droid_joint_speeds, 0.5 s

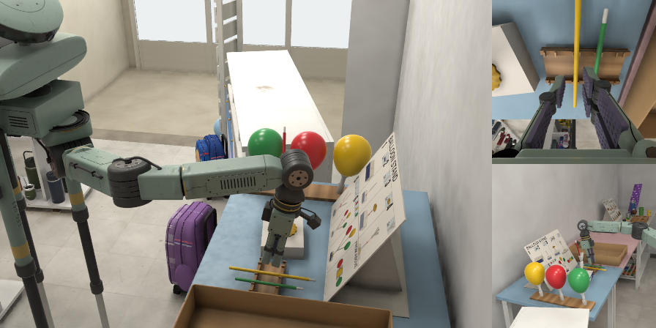R joints 39 102 -92 60 -75 105 18, 821 -101 79, -20 -1 -98, 6 -100 -1, 24. Torso joints 619. Base. Camera 1058 -1065 877, -26 84 -48, 96 29 -2

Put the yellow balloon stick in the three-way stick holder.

[-0.01, 0.00, -0.02, -0.01, 0.01, -0.01, 0.00, 0.80, 0.001, 0.000, 0.000, 0.000]
